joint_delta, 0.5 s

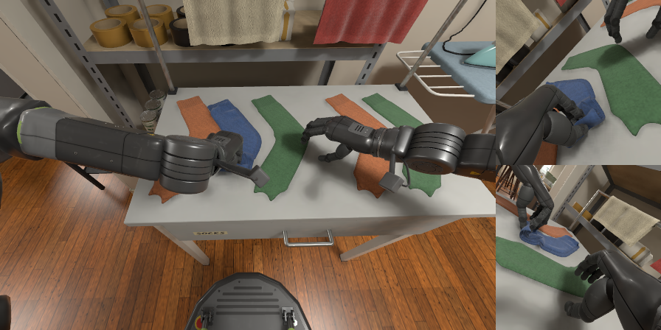R joints 133 68 -142 124 -117 3 -154, 474 -173 863, 29 35 -89, 58 68 45, 47, tips 15 16 125, 21 78 125, 4 78 125, -12 78 122, -28 80 110. L joints 104 33 -100 133 41 -79 91, 436 33 847, 14 -4 -99, -95 29 -15, 1, tips 16 -36 125, 22 -53 126, 5 -52 126, -13 -47 122, -28 -49 110. Torso joints 181. Base. Head 0 46. Camera 154 -1 1251, 57 0 -82, 0 -100 0

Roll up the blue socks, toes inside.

R493501505499497500500500t500500500i500501500r500499500l500500500 L535485524428668525421499t504463482i497523489m500512494r500500500l500500500 T501 B500500500
